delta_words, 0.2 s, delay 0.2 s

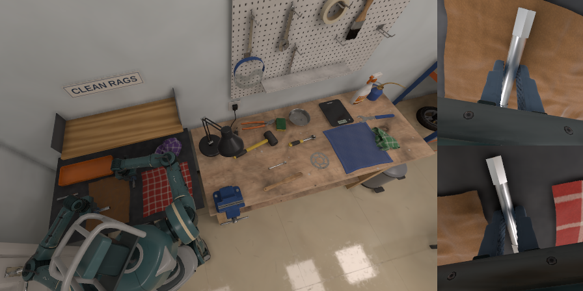R -593 1205 424, -1 100 0, 96 1 29, 15. L -745 1169 218, -1 100 -1, -27 0 96, 18. Base. Camera 1218, -4 88 47, 100 4 0

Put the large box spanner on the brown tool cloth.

R right 0 tipaway 0 close 5 L right 37 down 25 away 12 cw 1 close 5 B500500500
